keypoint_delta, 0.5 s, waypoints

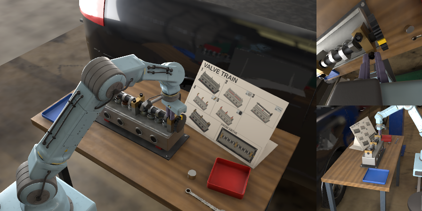R 43 838 946, 0 100 0, 60 0 -80, 12. Base. Camera 1030, 0 64 77, 100 0 0

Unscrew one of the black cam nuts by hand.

R500500496499500472501500528 B500500500
